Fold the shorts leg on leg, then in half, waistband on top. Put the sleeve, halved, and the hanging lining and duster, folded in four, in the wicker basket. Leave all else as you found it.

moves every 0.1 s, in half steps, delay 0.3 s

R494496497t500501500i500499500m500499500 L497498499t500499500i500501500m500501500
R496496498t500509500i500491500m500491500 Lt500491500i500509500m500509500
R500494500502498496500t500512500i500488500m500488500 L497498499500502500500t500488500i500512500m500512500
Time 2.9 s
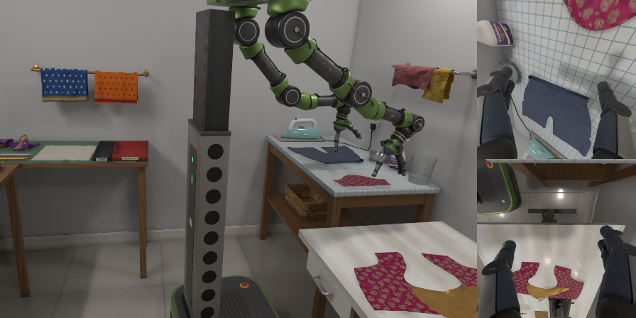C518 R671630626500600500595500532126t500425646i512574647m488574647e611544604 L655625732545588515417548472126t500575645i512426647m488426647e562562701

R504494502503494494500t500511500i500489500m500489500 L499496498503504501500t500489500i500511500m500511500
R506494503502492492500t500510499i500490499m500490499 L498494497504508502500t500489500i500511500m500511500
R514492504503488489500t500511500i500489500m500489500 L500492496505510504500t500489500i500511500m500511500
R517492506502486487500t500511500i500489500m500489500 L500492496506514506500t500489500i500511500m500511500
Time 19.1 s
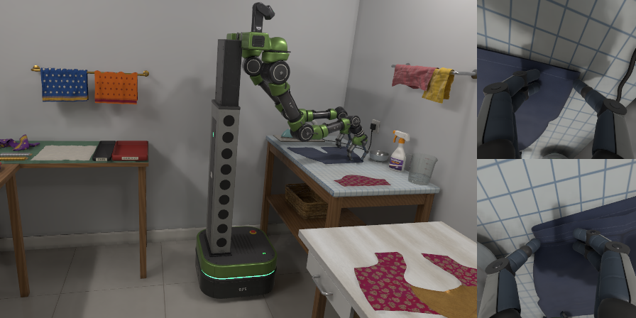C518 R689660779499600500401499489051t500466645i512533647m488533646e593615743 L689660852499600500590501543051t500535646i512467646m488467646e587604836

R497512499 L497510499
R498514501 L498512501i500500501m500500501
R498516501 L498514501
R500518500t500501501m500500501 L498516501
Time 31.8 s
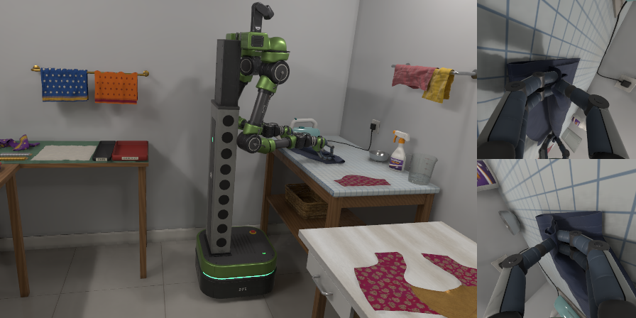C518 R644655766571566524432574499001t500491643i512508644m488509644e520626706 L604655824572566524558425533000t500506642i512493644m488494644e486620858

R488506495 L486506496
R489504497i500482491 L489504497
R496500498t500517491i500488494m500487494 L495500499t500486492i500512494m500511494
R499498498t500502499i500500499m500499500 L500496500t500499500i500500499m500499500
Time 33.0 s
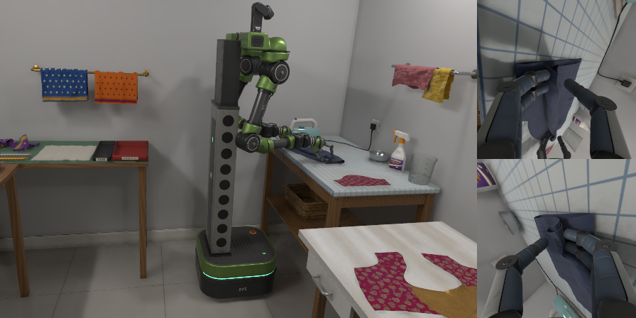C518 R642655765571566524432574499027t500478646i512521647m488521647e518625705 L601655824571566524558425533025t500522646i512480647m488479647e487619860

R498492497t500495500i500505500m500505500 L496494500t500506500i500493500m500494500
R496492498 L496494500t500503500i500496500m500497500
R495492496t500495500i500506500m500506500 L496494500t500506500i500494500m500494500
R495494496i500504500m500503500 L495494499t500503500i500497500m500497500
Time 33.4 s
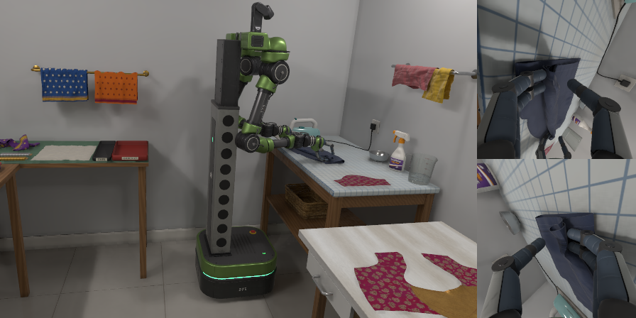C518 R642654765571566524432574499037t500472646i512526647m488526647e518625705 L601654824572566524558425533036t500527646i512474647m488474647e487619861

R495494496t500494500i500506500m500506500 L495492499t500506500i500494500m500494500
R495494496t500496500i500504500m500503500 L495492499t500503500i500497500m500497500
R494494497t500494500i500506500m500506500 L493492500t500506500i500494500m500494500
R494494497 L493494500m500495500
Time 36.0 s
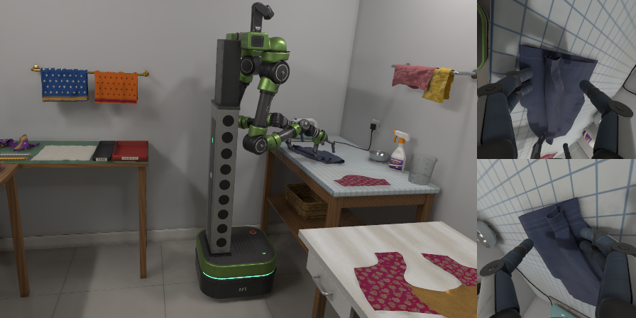C518 R638653769544589514411545497073t500454646i512545646m488545647e530629711 L604653820544588516577454545073t500546646i512456647m488455647e493625847

R499504510492504526500 L508504493492496526500
R499504510493504527500 L508506493490496527500
R499506510494504529500 L506506494490496527500
R499506510493506532500 L505508493488496528500
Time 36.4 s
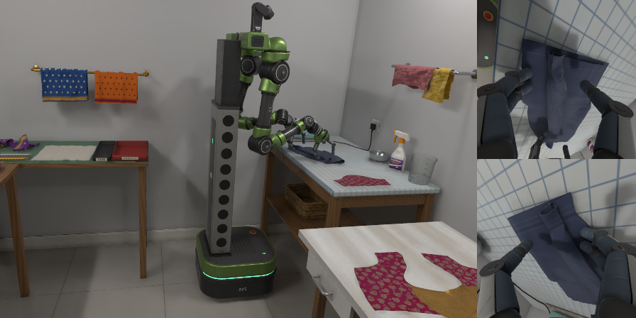C518 R638654771531595509405531498074t500454646i512545646m488545647e537630716 L605654819529595511581469549074t500546646i512455647m488455647e500627841

R499508510492506530500 L505508493489496529500
R499508510492504530500 L506508494489496529500
R500508509494504529500 L506510494488496528500
R500508509494504526500 L504508495491496524500
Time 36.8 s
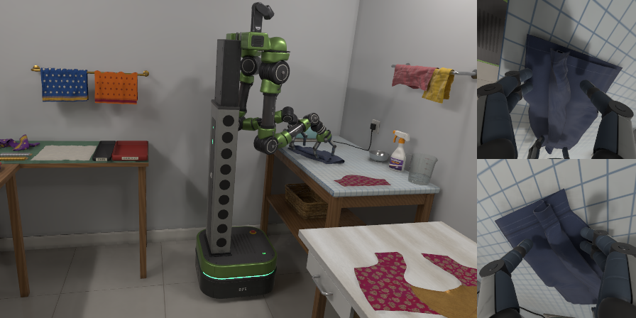C518 R637656772514599504401514500074t500454646i512545646m488545647e546631723 L606656818514599506584485553074t500546646i512455647m488455647e507629836

R500506507494504522500 L502508496493496520500
R498504504495502515500 L501504497495498515500
L498502497
R495500499 L494500497
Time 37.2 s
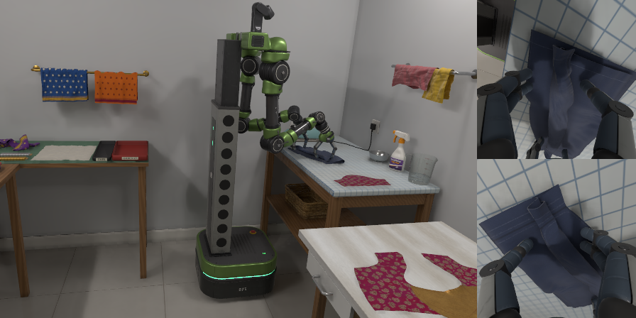C518 R637657774499600500400499502074t500454646i512545646m488545647e553630728 L607658817499600500583501555074t500546646i512455647m488455647e515630832

R492498498501500502500 L489498497
R486498496 L485498495
R484498496 L483498494
R480498493 L478498494
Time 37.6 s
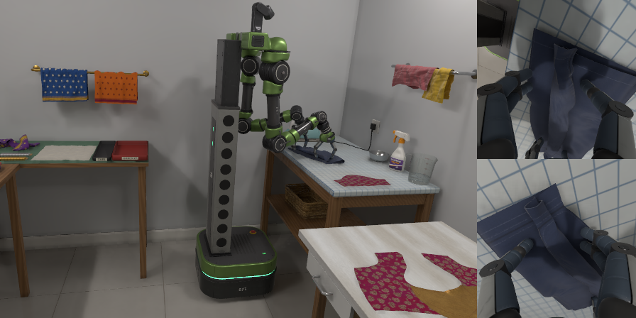C518 R637658774495600498400495502074t500454646i512545646m488545647e555630729 L606658816495600498583505555074t500546646i512455647m488455647e516631832

R477498492 L475498493
R474498492 L473498493
R473498493 L472498491
R473498493 L469498490
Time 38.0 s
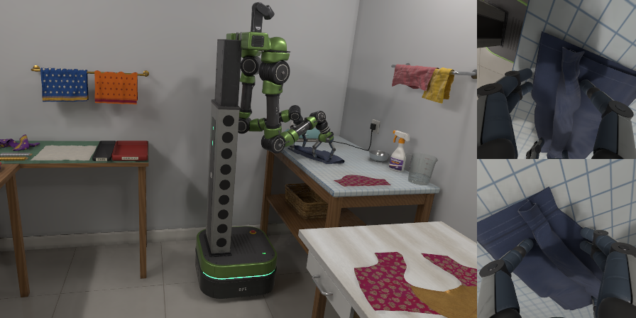C518 R634658773495600499400495502074t500454646i512545646m488545647e553630728 L604658816495600498583505555074t500546646i512455647m488455647e515630832

R473498493 L472498491
R474498492 L472498491
R476496491 L473498490
R476496491 L474496492
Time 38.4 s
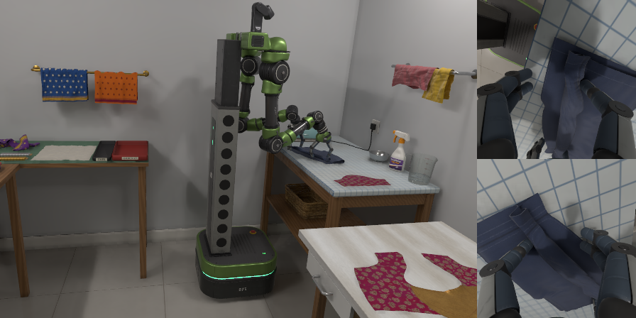C518 R630657772495600499400495502074t500454646i512545646m488545647e549631725 L599658814496600498583505555074t500546646i512455647m488455647e511630834

R477496492 L475496493
L481496495
hold
hold
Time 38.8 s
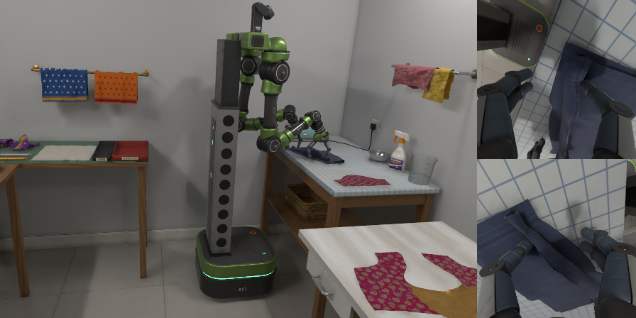C518 R626657770495600499400495502074t500454646i512545646m488545647e546631723 L595657812496600498583505555074t500546646i512455647m488455647e508630836

hold
hold
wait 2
R495498499 L497500499
L495500499
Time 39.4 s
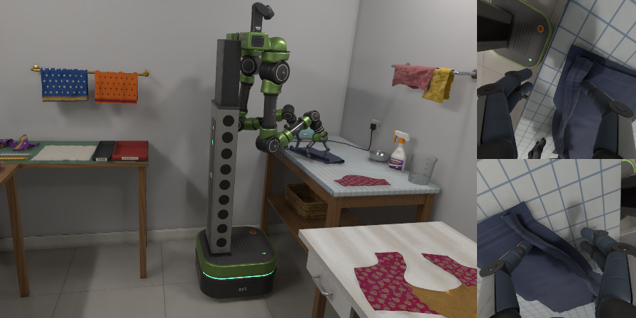C518 R625657770495600499400495502074t500454646i512545646m488545647e546631723 L593657812496600498583505555074t500546646i512455647m488455647e507629837

R491498496 L489500497
R486498496 L484498496
R481498495 L478498494
R478498494 L474498492
R477496492 L474498492
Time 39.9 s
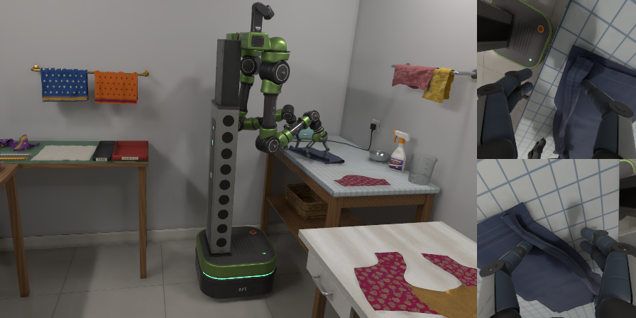C518 R624657770495600499400495502074t500454646i512545646m488545647e545631722 L592657812496600498583505555074t500546646i512455647m488455647e506629837

R474496492 L474496492
R474496492 L474496492
R473496493 L473494493
R472494491 L472494491
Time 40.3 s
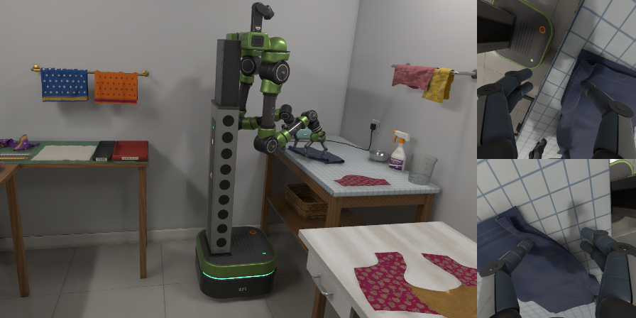C518 R621656768495600499400495502074t500454646i512545646m488545647e542631720 L589657810496600498583505555074t500546646i512455647m488455647e504629839

R471492489 L472492491
R472490491 L474492492
R473488493 L475488493
R475484493 L477484492
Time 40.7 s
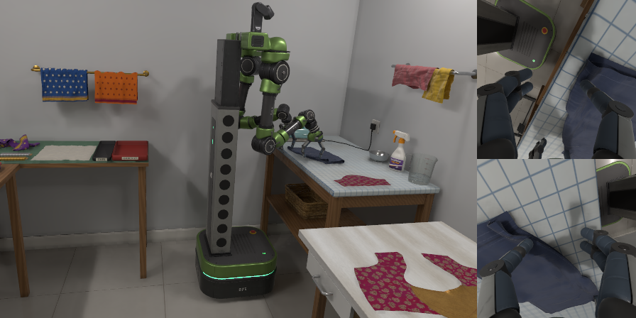C518 R617656767495600499400495502074t500454646i512545646m488545647e540630718 L585656809496600498583505555074t500546646i512455647m488455647e502628841

R478478494 L480478493
R482474492 L483472494
R485474495 L485472495
R488478495 L489476497
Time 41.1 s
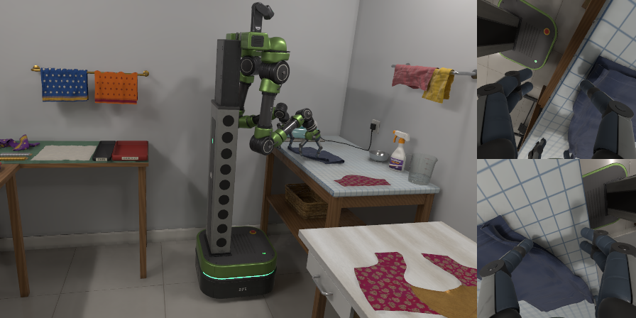C518 R612653766495600499400495502074t500454646i512545646m488545647e537630715 L580654808496600498583505555074t500546646i512455647m488455647e501627844

R492484498 L494482497
R495490499
hold
hold
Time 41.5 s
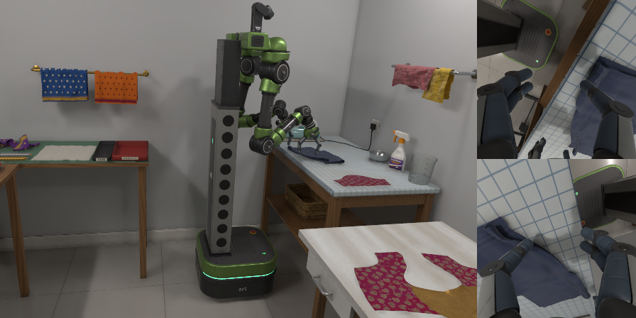C518 R610649765495600499400495502074t500454646i512545646m488545647e537630715 L579650807496600498583505555074t500546646i512455647m488455647e502628844

hold
R503498501
R509498500
R518498499
R526500497
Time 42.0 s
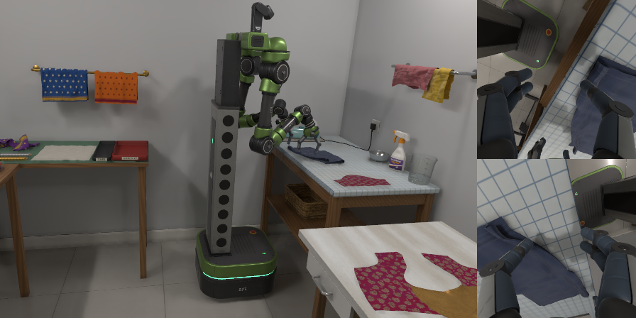C518 R610649765495600499400495502074t500454646i512545646m488545647e537630715 L579649807496600498583505555074t500546646i512455647m488455647e502628844

R537500497
R544500496
R546498497
R545498498
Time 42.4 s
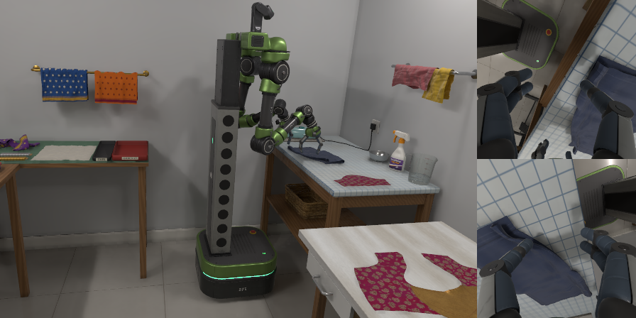C518 R614649765495600499400495502074t500454646i512545646m488545647e539630717 L579649807496600498583505555074t500546646i512455647m488455647e502628844

R542498497
R537500497
R535500496
R530498497
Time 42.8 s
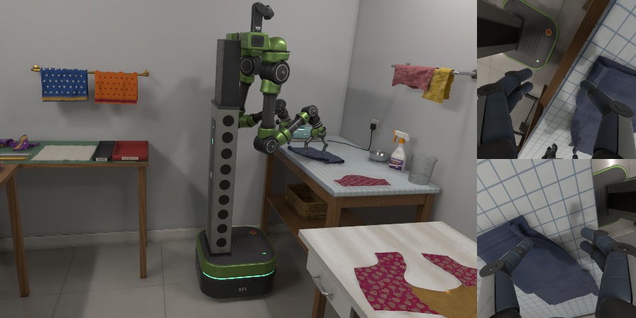C518 R621649764495600499400495502074t500454646i512545646m488545647e543631721 L579649807496600498583505555074t500546646i512455647m488455647e502628844

R526498497
R521500497
R517504497
R514512497
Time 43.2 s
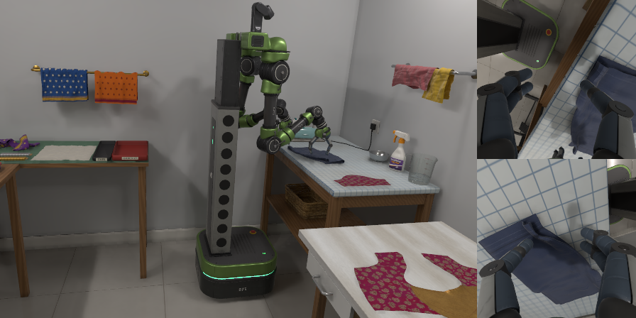C518 R627649764495600499400495502074t500454646i512545646m488545647e547631723 L579649807496600498583505555074t500546646i512455647m488455647e502628844

R512520498
R511528499
R508532498
R505532497
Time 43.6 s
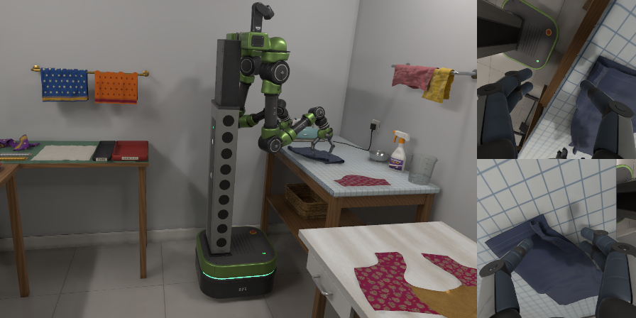C518 R631651764495600499400495502074t500454646i512545646m488545647e549631725 L579649807495600498583505555074t500546646i512455647m488455647e502628844

R501526497
R496518498
R491510496
R485506495
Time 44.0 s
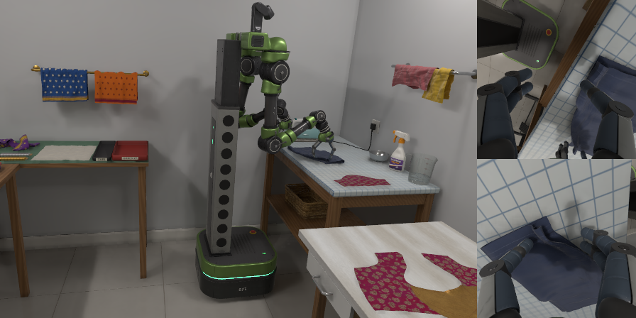C518 R632656763495600499400495502074t500454646i512545646m488545647e548631724 L579649807495600498583505555074t500546646i512455647m488455647e502628844

R480504493
R476504491
R474504492
R474504492
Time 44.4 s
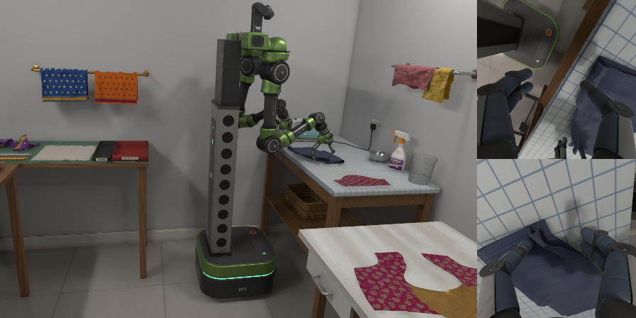C518 R631658763495600499400495502074t500454646i512545646m488545647e546631723 L579649807495600498583505555074t500546646i512455647m488455647e502628844

R477506492
R480506493
R481504495
R481504495
